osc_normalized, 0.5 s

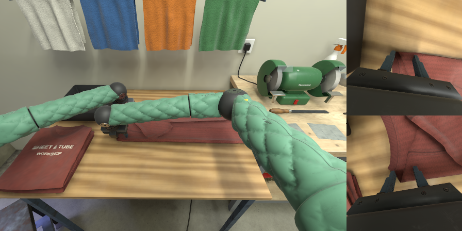R 699 278 805, 34 0 -94, 1 -100 0, 47. L 886 282 804, 34 1 -94, 1 -100 0, 47. Base. Head 0 41. Camera 149 6 1432, 75 0 -66, 0 -100 0

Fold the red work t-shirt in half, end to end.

[0.013, -0.006, -0.046, 0.000, 0.000, 0.000, 0.15, 0.014, -0.001, -0.046, 0.000, 0.000, 0.000, 0.19, 0.000, 0.000, 0.000, 0.000, 0.000]
